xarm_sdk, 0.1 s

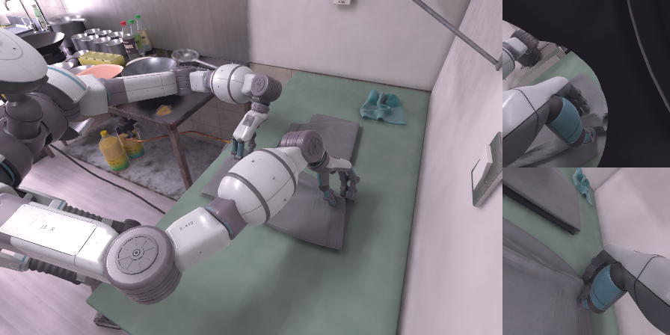R 1006 -19 39, 22 -30 -93, 81 58 0, 37, tips 22 30 153, 30 87 155, 6 88 154. L 710 197 36, 0 0 -100, 53 85 0, 41, tips 22 -28 153, 30 -89 154, 6 -90 154. Base. Camera 785 -590 697, -6 73 -68, 100 3 -5
right.set_servo_cartesian([1005.7, -19.2, 39.0, -179.9, 21.8, 125.8])
right.set_gripper_position(262)
right.move_thumb(21.7, 30.3, 153.2)
right.move_index(29.6, 86.6, 154.5)
right.move_middle(5.9, 88.2, 154.4)
left.set_servo_cartesian([710.0, 196.6, 36.2, -179.8, -0.1, 147.9])
left.set_gripper_position(289)
left.move_thumb(21.6, -28.4, 152.7)
left.move_index(29.9, -88.9, 154.2)
left.move_middle(5.9, -89.7, 154.0)
base.move(0.0, 0.0, 0.0)

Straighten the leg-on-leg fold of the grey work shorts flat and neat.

right.set_servo_cartesian([1005.7, -19.2, 39.1, -179.9, 21.8, 125.8])
right.set_gripper_position(219)
right.move_thumb(21.7, 36.3, 151.2)
right.move_index(29.6, 81.6, 153.5)
right.move_middle(5.9, 85.2, 153.4)
left.set_servo_cartesian([710.0, 196.6, 36.3, -179.8, -0.1, 147.9])
left.set_gripper_position(293)
left.move_thumb(21.6, -27.4, 152.7)
left.move_index(29.9, -89.1, 155.2)
left.move_middle(5.9, -89.7, 155.0)
